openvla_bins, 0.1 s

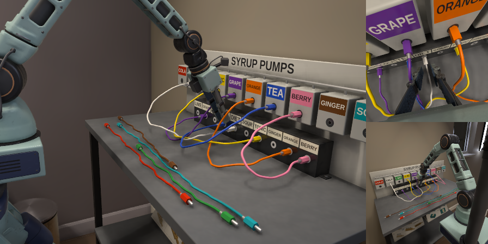R 132 -22 1073, 42 78 47, 48 25 -84, 27. Base. Camera 1221, 2 -96 -27

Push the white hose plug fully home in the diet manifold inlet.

128 130 129 128 128 128 49 128 128 128
